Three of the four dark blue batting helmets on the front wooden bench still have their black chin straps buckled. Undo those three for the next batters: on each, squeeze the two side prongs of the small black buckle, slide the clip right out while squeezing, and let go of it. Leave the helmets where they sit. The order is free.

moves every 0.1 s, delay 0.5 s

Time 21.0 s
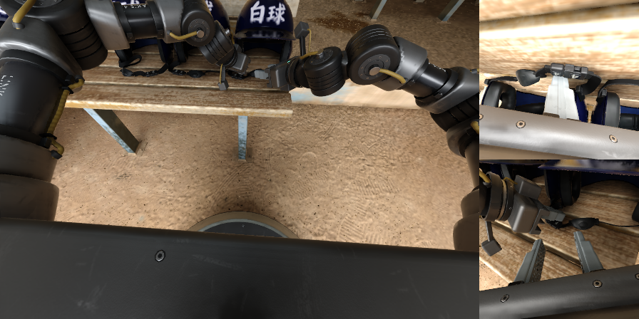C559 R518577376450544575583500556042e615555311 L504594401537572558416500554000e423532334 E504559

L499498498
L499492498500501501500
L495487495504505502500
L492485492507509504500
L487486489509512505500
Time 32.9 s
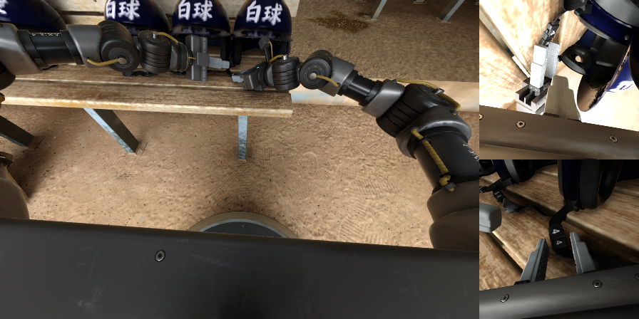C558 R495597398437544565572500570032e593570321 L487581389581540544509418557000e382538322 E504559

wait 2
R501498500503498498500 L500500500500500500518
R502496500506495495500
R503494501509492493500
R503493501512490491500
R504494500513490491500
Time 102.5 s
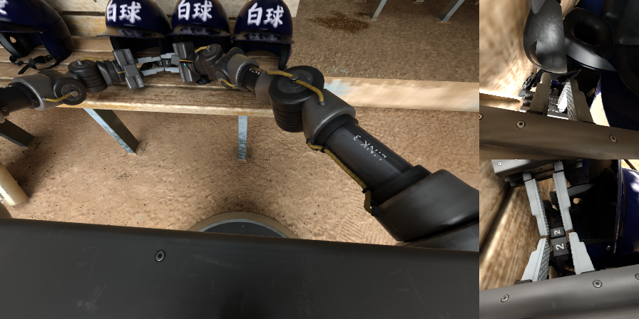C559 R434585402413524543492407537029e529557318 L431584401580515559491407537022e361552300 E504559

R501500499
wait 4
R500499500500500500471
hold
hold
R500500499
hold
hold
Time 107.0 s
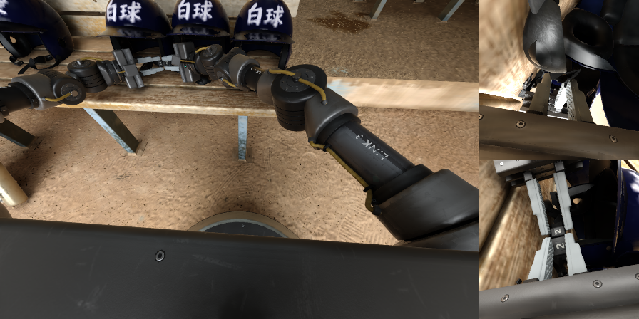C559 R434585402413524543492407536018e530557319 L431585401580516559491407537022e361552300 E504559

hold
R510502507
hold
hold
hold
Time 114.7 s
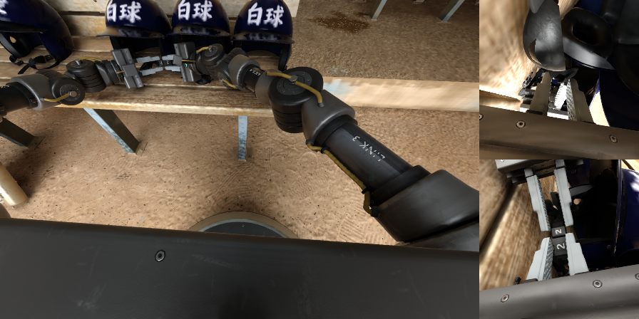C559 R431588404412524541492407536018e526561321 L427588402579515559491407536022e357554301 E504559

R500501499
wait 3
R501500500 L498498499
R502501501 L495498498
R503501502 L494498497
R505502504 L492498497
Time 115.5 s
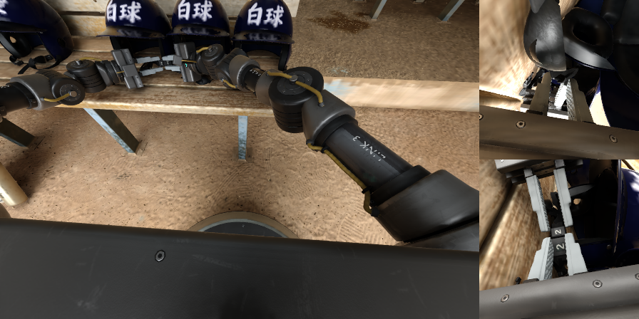C558 R431588404412524541492407536018e526561321 L427588402579515559491407536022e357554301 E504559

R507501505 L492498497
R508502506 L491498497
hold
L491498498
hold
hold
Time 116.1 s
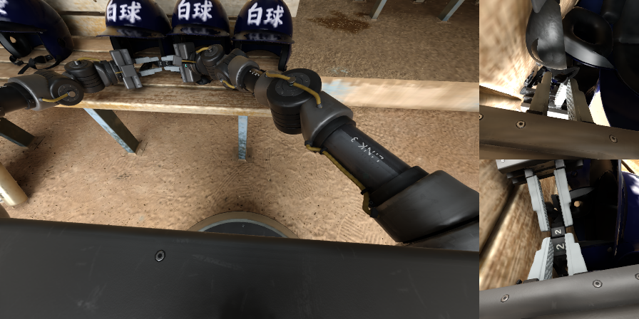C559 R430588403411523539492407536018e525562320 L426587402580515558491407537022e357554301 E504559

hold
R508501506 L494499500
L496499501
R507501505 L497499502
R505501504 L497499502
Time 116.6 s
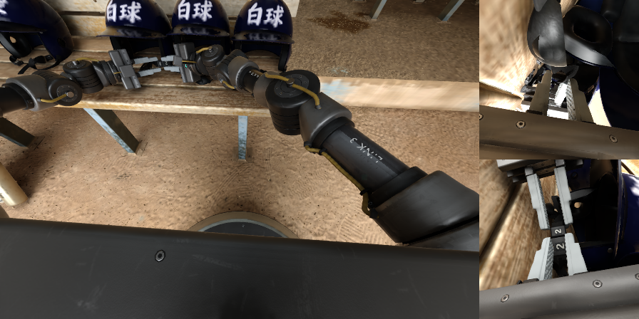C558 R430588403411523539492407536018e524562320 L425587401580515558491407537022e356554300 E504559

hold
L496499500
hold
hold
L497499501
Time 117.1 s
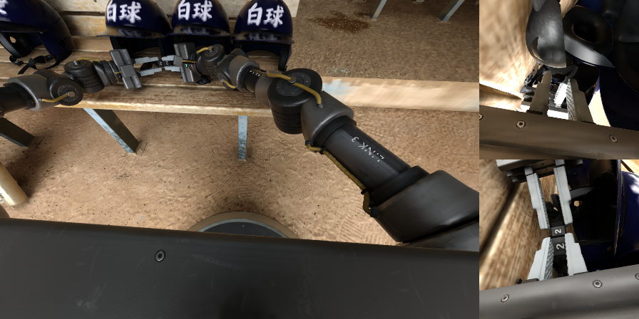C558 R430588404411523540492407536018e525561321 L426587402580515558491407537022e357554301 E504559

R503501502 L499499502
L499500502
R502500501 L500500501
R501500500
R501500500
hold
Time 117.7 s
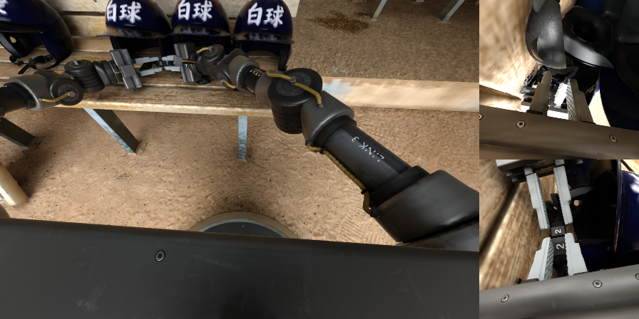C558 R431588404411523540492407536018e525561321 L426587402580515558491407537022e357554301 E504559

L499499501
hold
L499499500500499500510
L499499500500499500508
hold
hold
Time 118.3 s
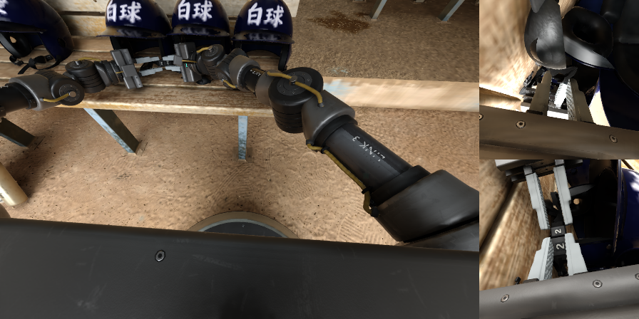C558 R431588404412523541492407536018e526561321 L426587402580515558491407537022e357554301 E504559

L501501500
L502501501
L503501501
L504500501
L504500501
hold
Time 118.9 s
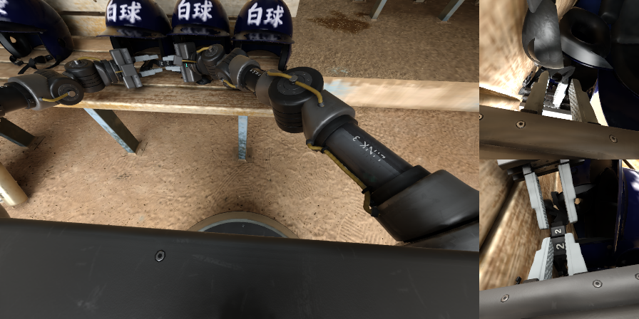C559 R435585402412524541492407536018e529558318 L430584400580515559491407536030e360551299 E504559

hold
hold
L501500500500500500470
hold
L501500500
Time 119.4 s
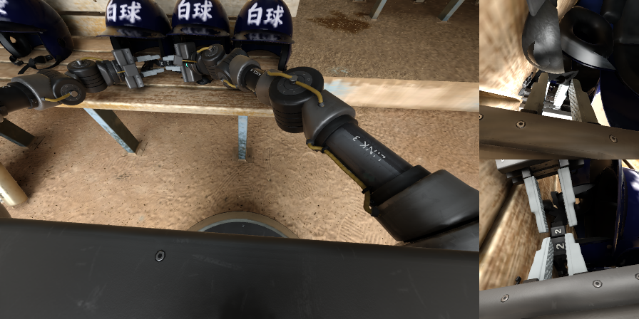C558 R431588404412524541492407536018e526561321 L428587403579515559491407536030e358555302 E504559

L501500500
hold
hold
hold
hold
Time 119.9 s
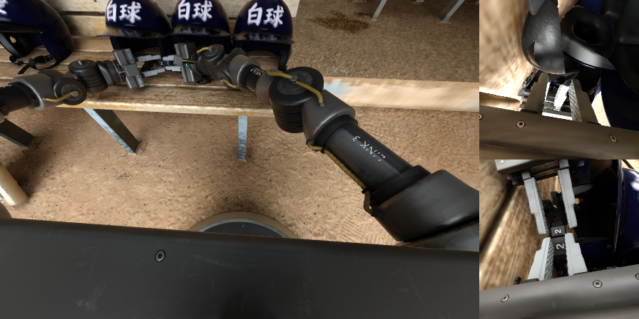C558 R431588404412524541492407536018e526561321 L428588403579515559491407536026e358555302 E504559

R500500500 L499499499
R501500500 L498499498
R502500501 L497499498
R503500502 L496499498
R504501503 L494499498
R505501504 L493499497
R506501505 L492498497
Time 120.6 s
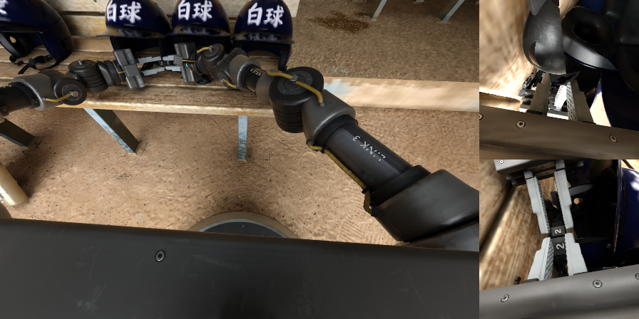C558 R431588404412524541492407536018e526561321 L428588403579515559491407537022e358555302 E504559

R507501506 L492498497
R508501507 L491498498
L491498498
hold
hold
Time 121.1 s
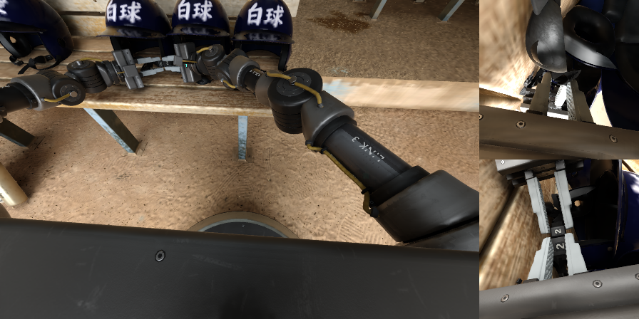C558 R430588404411523539492407536018e525561321 L427588402580515558491407537022e357555301 E504559

hold
R509501508499501500500 L492498499501500500500
R510500508499500500500 L491497499501502499500
R509500507500500500500 L491497499501503498500
R509500506500501500500 L491497500500502499500
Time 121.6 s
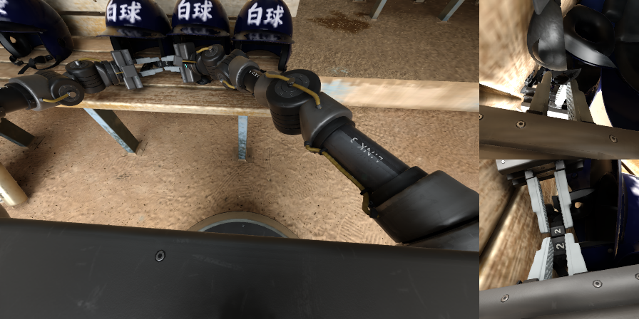C558 R430588403411523538492407536018e525562320 L427588401580515558491407537022e357555301 E504559

R509501506500501500500 L492498500500501499500
R509500506 L492497500501500499500
L492498500501500499500
hold
L492498501
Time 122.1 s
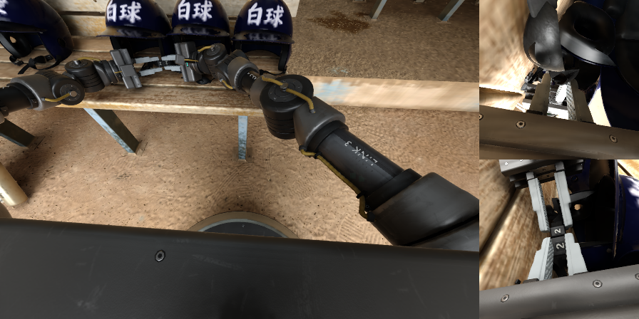C558 R430588403409522536492407536018e522564319 L426587401583514553491408537022e358555302 E504559

hold
hold
L494498501
L496498502
L498499503
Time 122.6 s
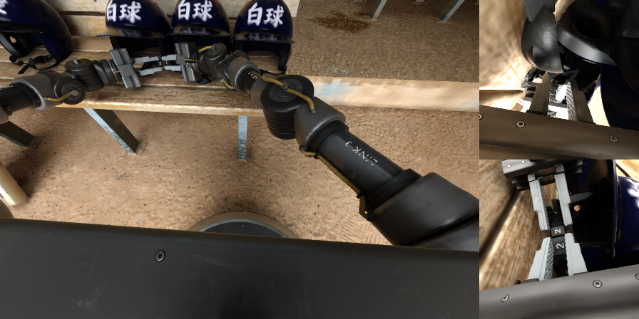C559 R431587403409521535492407536018e522564319 L427587401585512551491407537022e359556303 E504559

R507501505500501499500 L498499503
hold
hold
hold
L498498502
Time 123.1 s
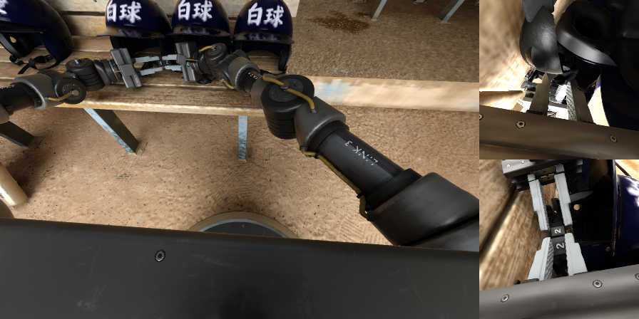C558 R431587404409522536492407536018e522564319 L427587402585513552491407537022e359556303 E504559

L501499503
L503499503
L503499503
L504499503
L505499503
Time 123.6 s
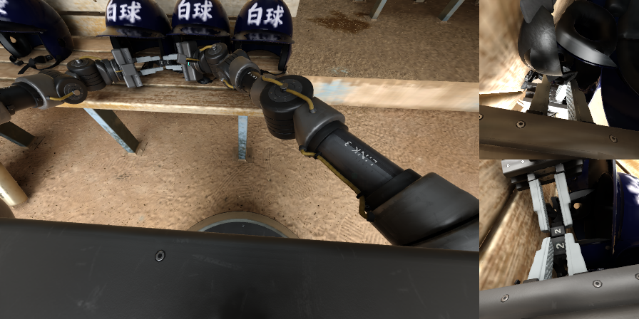C558 R432587404409522536492407537018e522564319 L428587402585513552491408537022e359556303 E504559

L505499503
hold
hold
hold
L501499500500500500512
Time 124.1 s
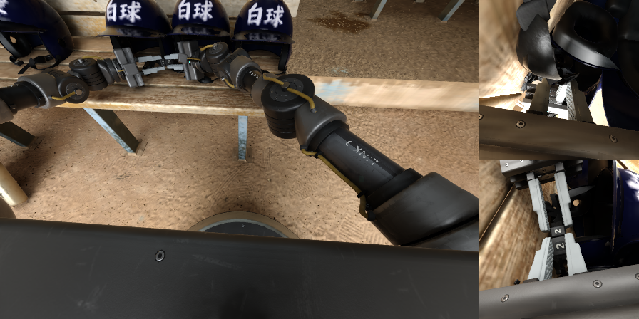C559 R435586404410523537492407537018e524562318 L431586402584513553491407537022e362555303 E504559

L500499500
L500499500
hold
L500500500
hold
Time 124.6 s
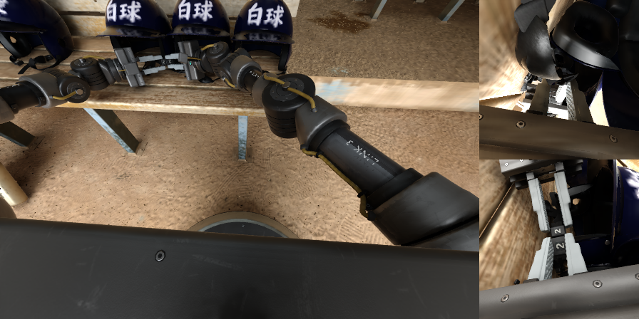C559 R434589404410523536491407537018e525565319 L430589402583513554491408537022e363558302 E504559

R501500500
hold
hold
hold
L500500500
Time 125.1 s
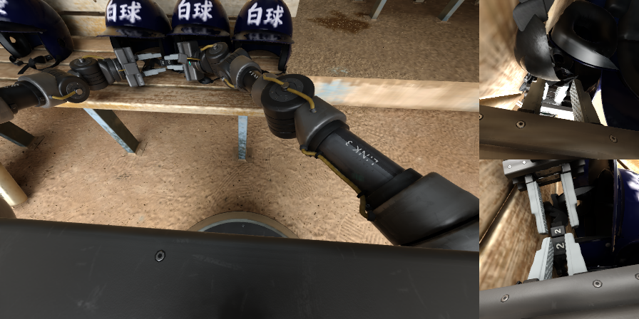C558 R432588405410523536491407537018e522563319 L429587403584513553491407537034e360556304 E504559

hold
L500500500
hold
L500500500
hold
L500500500
R501499500
Re504501502
Re506501504 L500499500e499502499
Re508501505 Le498504498
R501499501e510503506 Le497506498
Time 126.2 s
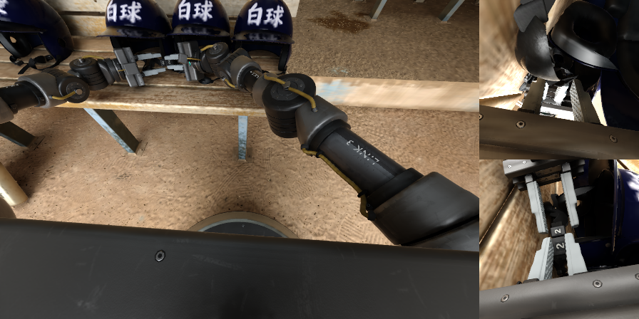C558 R433588405410523536491407537018e523563319 L429587403584513553491407537034e360556304 E504559

Re510505506 Le497508497
Re509506505 Le497510497
Re507506504 Le497510497
Re506507503 Le498510497
Re505507502 Le498509498
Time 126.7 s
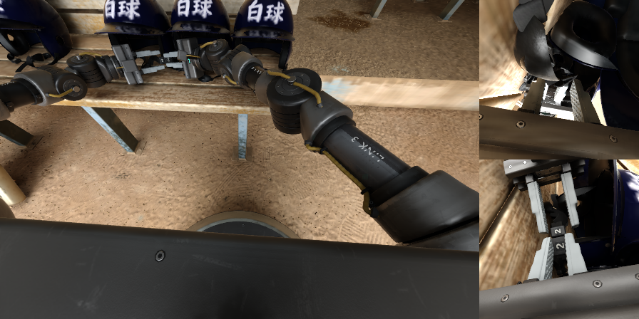C558 R433586405410523536491407537018e526562321 L429585403584513553491407537034e359556304 E504559

Re504507502 Le498507498
R500499500 L501500500
R500500500e502504501 Le499505499
hold
L500500500
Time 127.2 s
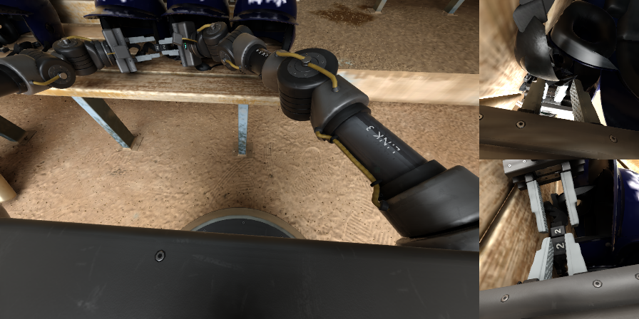C559 R432579404410523536491408537018e528558322 L428578403584513553491408537034e358554301 E504559

hold
hold
hold
R499500500502504500500 L499501500501499501500
R497500500504507499500 L497501501502498502500
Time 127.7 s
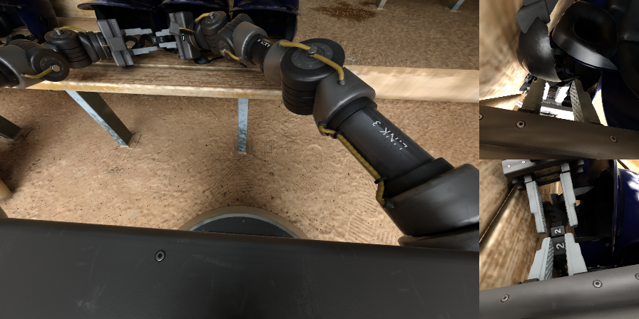C558 R432567401409523536491407537018e529548320 L428567400584513553491407537034e358545298 E504559

R496500499505510498500 L496501501503498503500
R495500499505511497500 L496502501504498503500
R495500499505511497500 L496502501504498502500
R496499500504509497500 L497502500503498502500
R498500500502506498500 L497502500
L498502500
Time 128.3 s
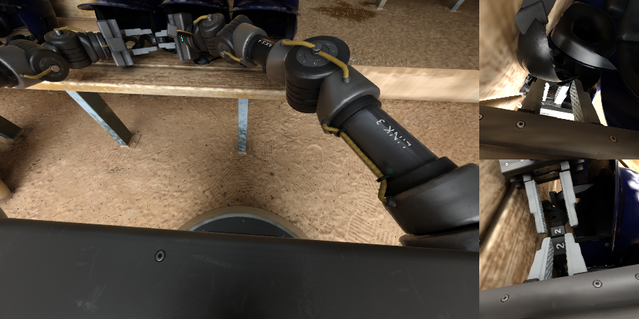C558 R431568401412522542492406534018e532546321 L427567400583513555492407535034e358545298 E504559

hold
hold
L500502500500500500466
hold
hold
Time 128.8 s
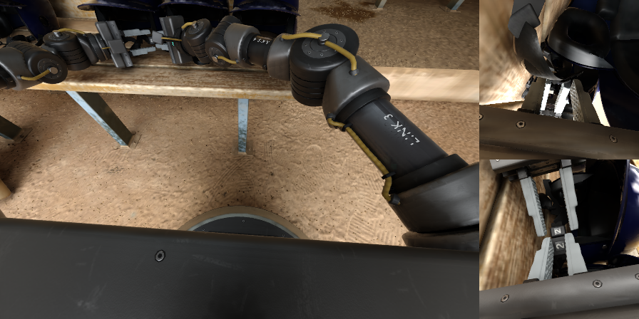C558 R429568401421523556493405529018e532543321 L426567401581513558494405530034e357545297 E504559

L499502499
hold
hold
R500500500
hold
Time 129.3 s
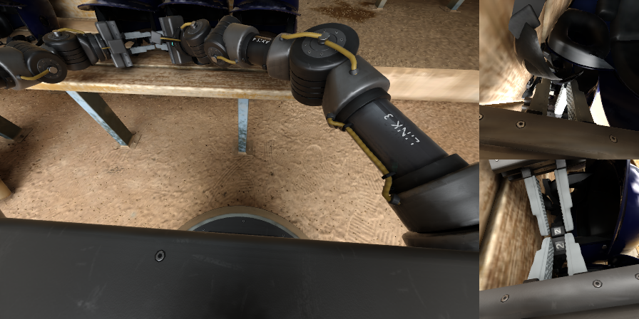C558 R429568401421523557493405529018e532543321 L426568401580514558495405530022e357545297 E504559

hold
R500500500500500500511
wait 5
R500500500500499500500
R499500500500498501500
R499501501500498501500
hold
R500501500500499500500
hold
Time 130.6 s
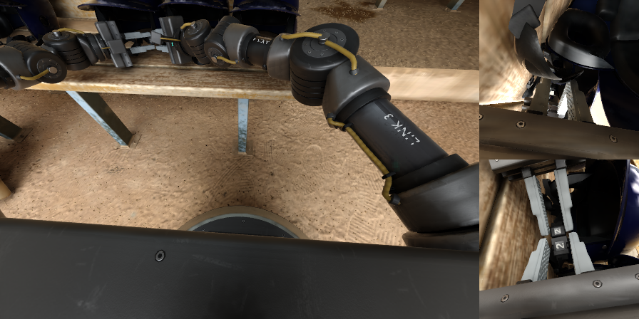C558 R429568401421523556493405529029e532543321 L426568401580514558495405530022e357544297 E504559

hold
R500500500
hold
hold
hold
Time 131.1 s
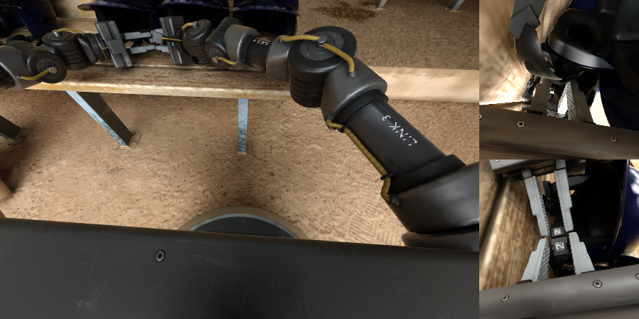C558 R429568401419522554494404529029e532544321 L426568401580514558495405530022e357544297 E504559

hold
hold
hold
hold
R500501501
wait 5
R499500500
hold
hold
hold
R500500499
hold
hold
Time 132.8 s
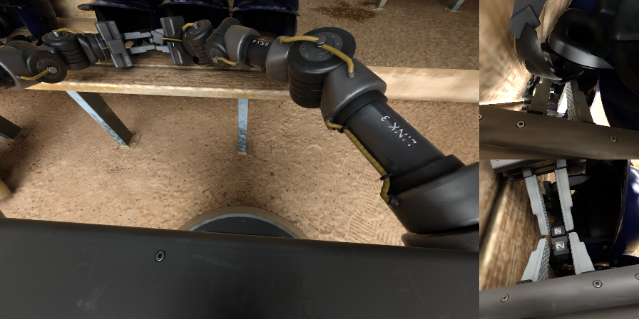C558 R429568402419522554493404529029e531544321 L426568401580514558495405530022e357544297 E504559

R501500500
hold
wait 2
R500500500500500500471
hold
hold
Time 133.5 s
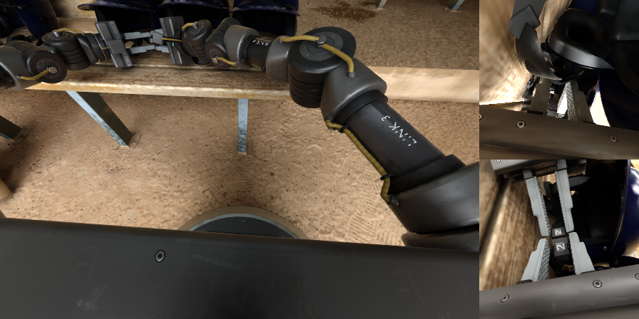C558 R429568401419522554493404529029e532544321 L426568401580514558495405530022e357544297 E504559

hold
hold
hold
hold
hold
R501500501 L497502499
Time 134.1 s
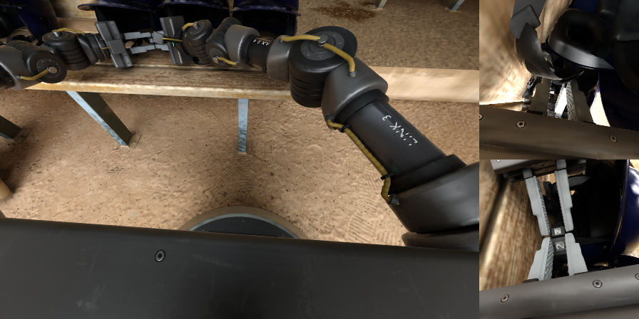C558 R429568401419522554494404529018e532544321 L426568401580514558495405530022e357544297 E504559

R502500501 L493502498
R504501502 L490502498
R506501503 L489502498
L489502499
hold
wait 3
